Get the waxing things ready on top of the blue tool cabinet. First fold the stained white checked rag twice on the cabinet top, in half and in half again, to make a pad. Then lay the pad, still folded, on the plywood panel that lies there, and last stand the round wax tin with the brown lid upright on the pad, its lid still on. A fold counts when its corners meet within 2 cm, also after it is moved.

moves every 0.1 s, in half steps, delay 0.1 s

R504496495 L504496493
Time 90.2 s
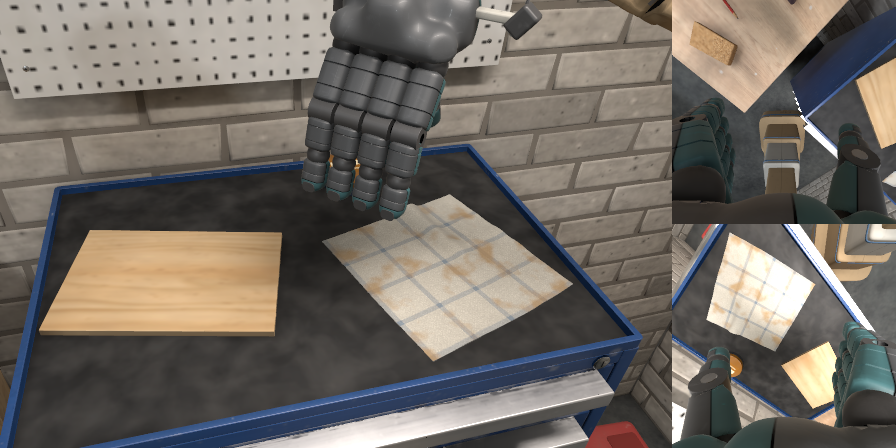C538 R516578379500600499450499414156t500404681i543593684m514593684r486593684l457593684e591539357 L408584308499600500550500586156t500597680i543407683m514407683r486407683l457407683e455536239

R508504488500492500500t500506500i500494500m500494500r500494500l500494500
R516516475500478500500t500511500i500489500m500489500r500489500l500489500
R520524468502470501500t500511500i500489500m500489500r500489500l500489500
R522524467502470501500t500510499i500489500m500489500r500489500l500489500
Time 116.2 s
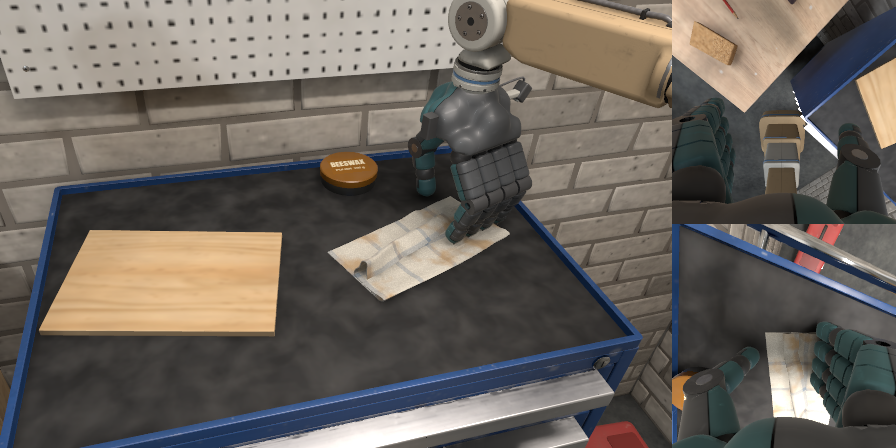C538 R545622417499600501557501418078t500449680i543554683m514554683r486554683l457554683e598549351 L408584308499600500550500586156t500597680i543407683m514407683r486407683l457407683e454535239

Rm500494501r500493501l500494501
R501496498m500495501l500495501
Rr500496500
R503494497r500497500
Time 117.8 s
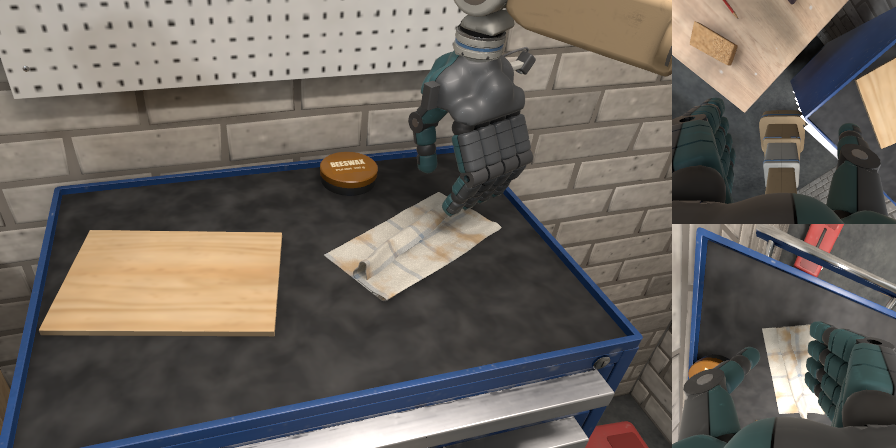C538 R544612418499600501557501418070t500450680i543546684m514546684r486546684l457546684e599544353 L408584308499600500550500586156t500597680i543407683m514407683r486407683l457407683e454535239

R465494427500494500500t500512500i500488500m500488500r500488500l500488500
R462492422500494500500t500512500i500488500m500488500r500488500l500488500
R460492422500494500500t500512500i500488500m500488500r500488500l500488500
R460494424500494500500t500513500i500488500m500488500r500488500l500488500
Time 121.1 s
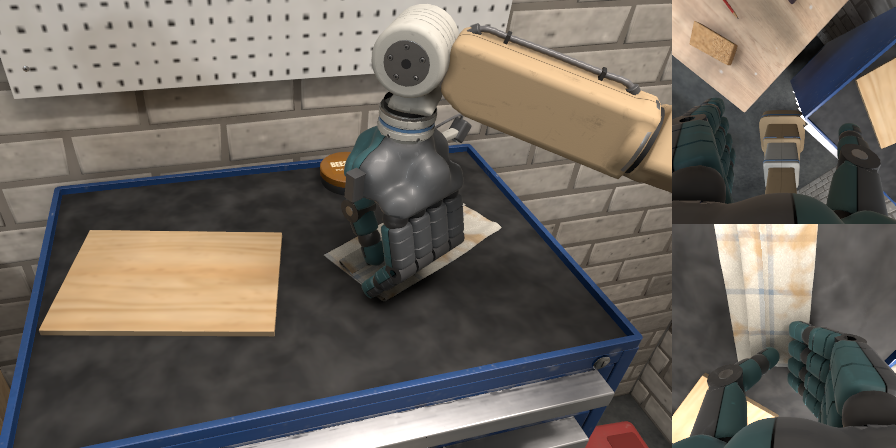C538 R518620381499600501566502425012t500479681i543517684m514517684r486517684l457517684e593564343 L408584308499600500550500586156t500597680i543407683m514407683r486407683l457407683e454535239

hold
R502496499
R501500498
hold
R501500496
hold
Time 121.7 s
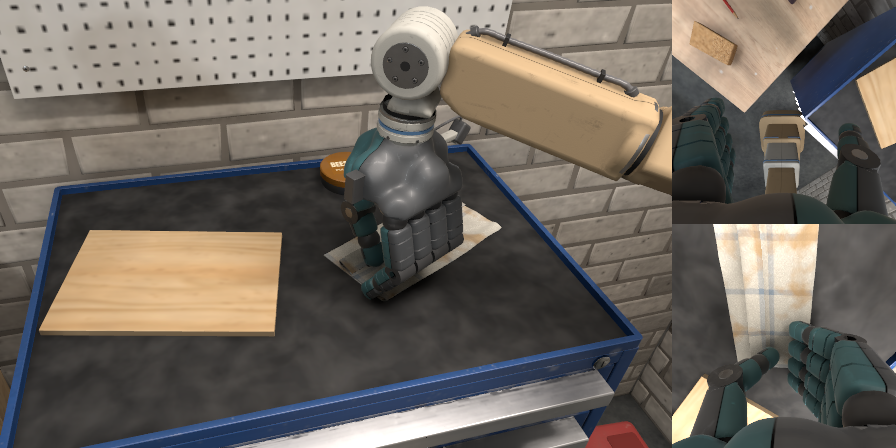C538 R518620381499600501566502425012t500479681i543517684m514517684r486517684l457517684e593565343 L408584308499600500550500586156t500597680i543407683m514407683r486407683l457407683e454535239

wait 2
R502498499
hold
R501500496
R501500496
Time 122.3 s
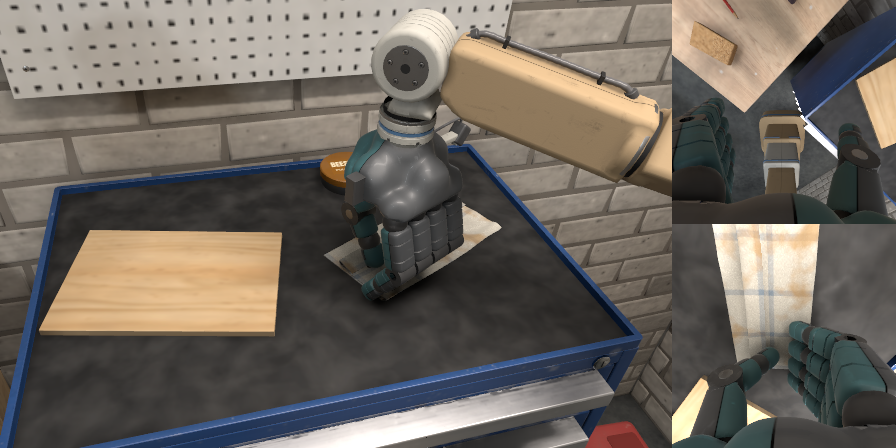C538 R519621381499600501566502425012t500479681i543517684m514517684r486517684l457517684e593565343 L408584308499600500550500586156t500597680i543407683m514407683r486407683l457407683e454535239

R501500496
hold
hold
R498498499t500497500i500503500m500503500r500503500l500503500
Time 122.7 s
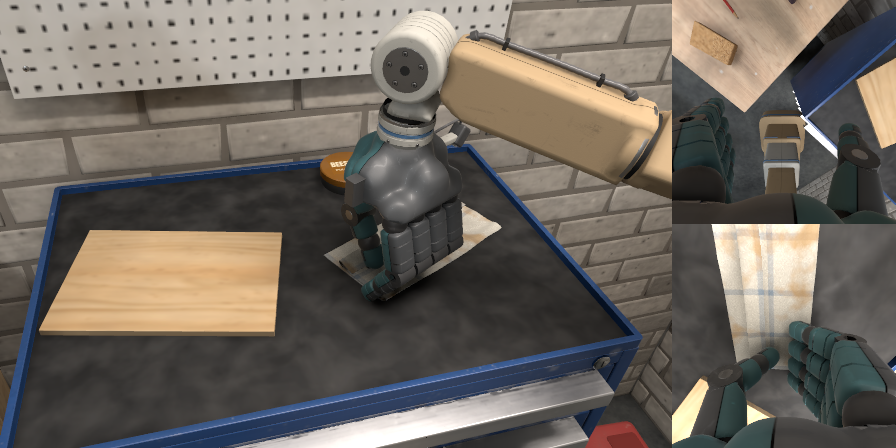C538 R518621381499600501566502425012t500479681i543517684m514517684r486517684l457517684e593566342 L408584308499600500550500586156t500597680i543407683m514407683r486407683l457407683e454535239

R495498503t500490500i500510500m500510500r500510500l500509500
R492500506t500483499i500517499m500517499r500517499l500514500
R492498506t500476499i500524499m500524499r500524499l500517500
R494498505t500471498i500528498m500528498r500528498l500518500
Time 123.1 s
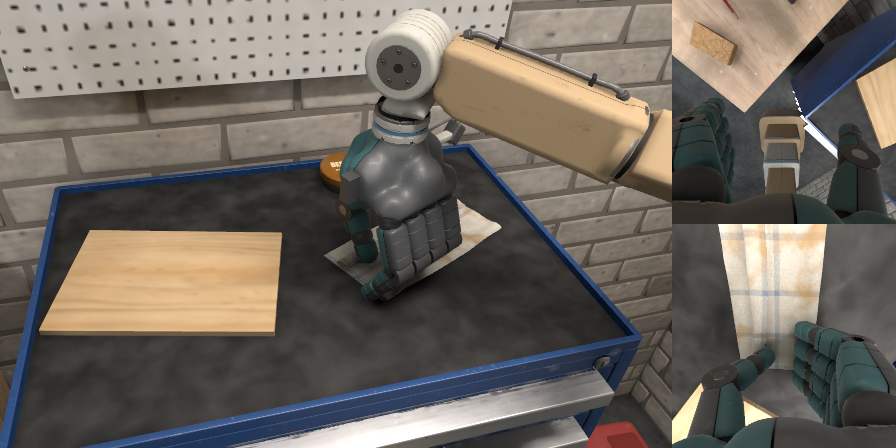C538 R517621383499600501566502425032t500471680i543528683m514528683r486528683l457528683e591566343 L408584308499600500550500586156t500597680i543407683m514407683r486407683l457407683e454535239

R494498505t500470497i500530497m500530497r500530497l500516500
R494498505t500474498i500528497m500528497r500528497l500512501
R494496505t500481499i500516499m500516499r500516499 L504496493
R494494505t500497501i500500501m500500501r500500501
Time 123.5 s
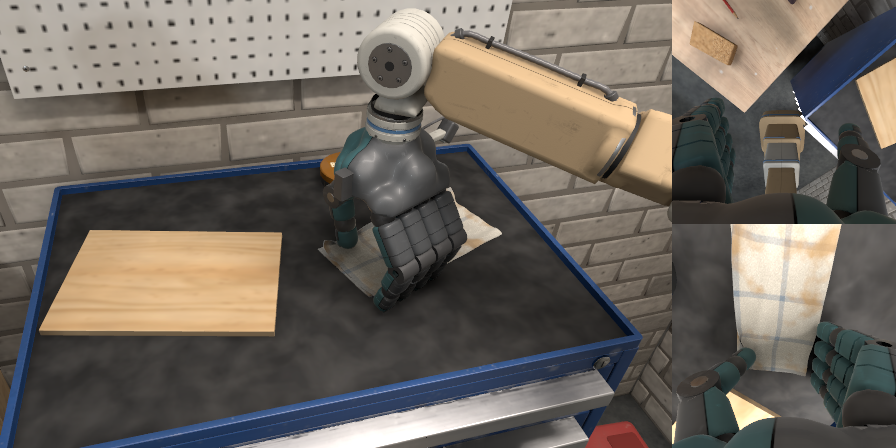C538 R515622384499600501566501425091t500441678i543558682m514558682r486558682l457558682e588566343 L408584308499600500550500586156t500597680i543407683m514407683r486407683l457407683e455535239

R494496505t500505502i500493502m500493502r500493502l500492502
R494496505i500493501m500493501r500493501
R493494504t500506501i500496501m500496501r500496501
R492496506i500499500m500499500r500499500l500499500
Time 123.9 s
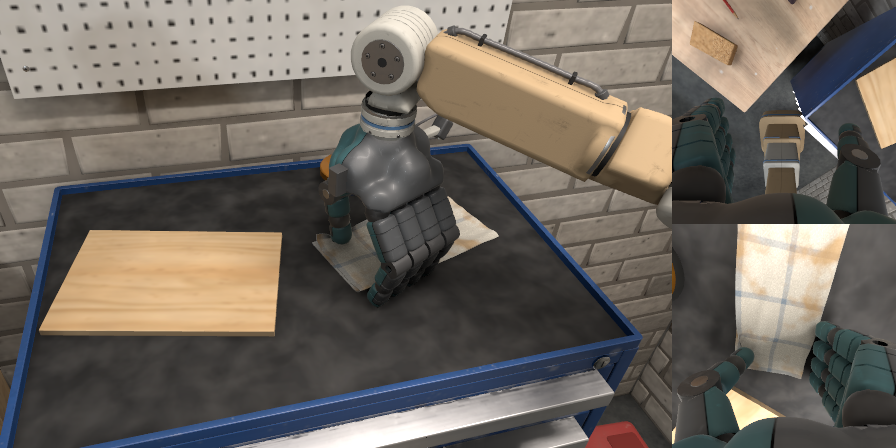C538 R514622386499600501566501425085t500442680i543553683m514553683r486553683l457553683e586566343 L408584308499600500550500586156t500597680i543407683m514407683r486407683l457407683e454535239

R494496505t500510500i500496500m500496500r500496500l500496500
R498496501t500515499i500494500m500494500r500494500l500494500
Rt500512499
Rt500507500i500495500m500495500r500495500l500495500
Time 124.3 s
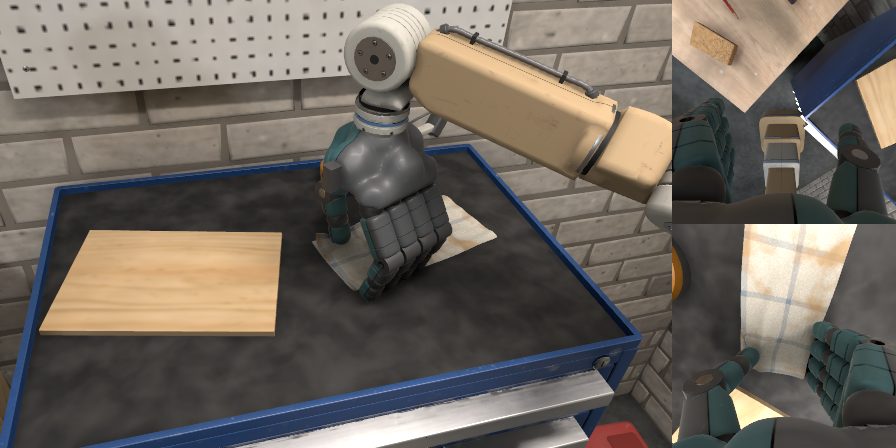C538 R512622387499600501566502425071t500452680i543549683m514549683r486549683l457549683e584567344 L408584308499600500550500586156t500597680i543407683m514407683r486407683l457407683e454535239

Ri500495500m500495500r500495500l500495500
Ri500495500m500495500r500495500l500495500
hold
Ri500497500m500497500r500497500l500497500
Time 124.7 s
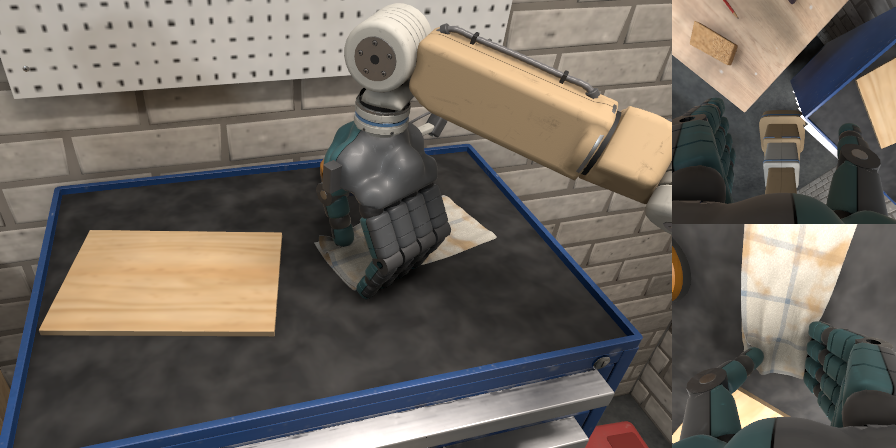C538 R513622387499600501566502425062t500456680i543544683m514544683r486544683l457544683e584567344 L408584308499600500550500586156t500597680i543407683m514407683r486407683l457407683e454535239

hold
hold
hold
hold
